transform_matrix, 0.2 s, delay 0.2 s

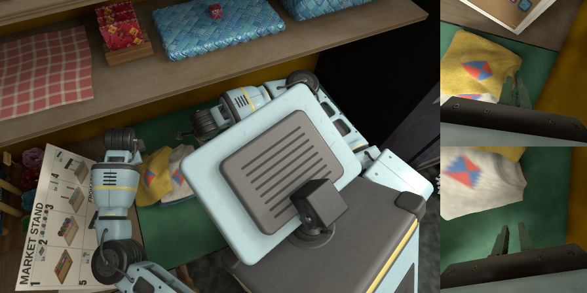R 568 -82 136, 27 -13 -95, 88 -38 30, 20. L 690 123 159, 31 -13 -94, 87 -37 33, 8. Base. Camera 127 216 980, 40 -33 -86, -70 -72 -4
right matrix: 0.398 0.876 0.274 0.568 0.917 -0.377 -0.126 -0.082 -0.007 0.301 -0.953 0.136; gripper: 0.020
left matrix: 0.396 0.866 0.306 0.690 0.918 -0.373 -0.132 0.123 0.000 0.334 -0.943 0.159; gripper: 0.008
base: 0.000 0.000 0.000

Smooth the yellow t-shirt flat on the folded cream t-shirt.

right matrix: 0.398 0.905 0.152 0.537 0.917 -0.391 -0.072 -0.062 -0.006 0.168 -0.986 0.117
left matrix: 0.396 0.866 0.306 0.690 0.918 -0.373 -0.133 0.123 -0.001 0.334 -0.943 0.159; gripper: 0.009
